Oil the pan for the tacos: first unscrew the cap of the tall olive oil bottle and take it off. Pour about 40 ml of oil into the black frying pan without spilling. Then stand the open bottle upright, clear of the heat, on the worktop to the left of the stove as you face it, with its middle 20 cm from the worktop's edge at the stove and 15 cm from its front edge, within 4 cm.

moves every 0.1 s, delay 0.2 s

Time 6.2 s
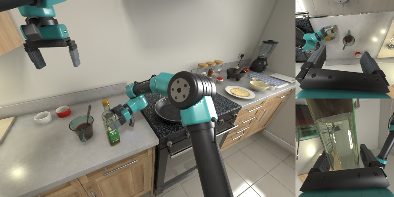C533 R448612368421526444558500419075 L429534350500600500402500481094

R500500500500500500460
R500500500499500500490
R500500500499500500490
R500500499500500500490
hold
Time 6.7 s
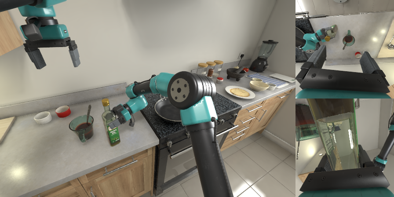C533 R448612369421526444558500418062 L429534350500600500402500481094

hold
hold
hold
R500494500
R500487500
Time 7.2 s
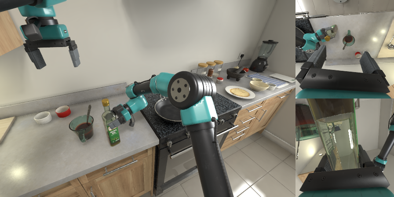C533 R448612368421526444558501418062 L429534350500600500402500481094

R500480500
R500477501
R500479500
R500483500
R500491500
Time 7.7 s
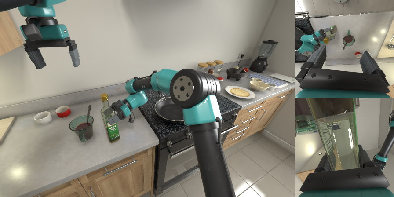C533 R448603368421526444558500418062 L429534350500600500402500481094

hold
hold
R505499500499501500500 L500500500500510500468
R510499501500503500500 L500500500500522500500
R515499504500507500500 L500500500500534500500
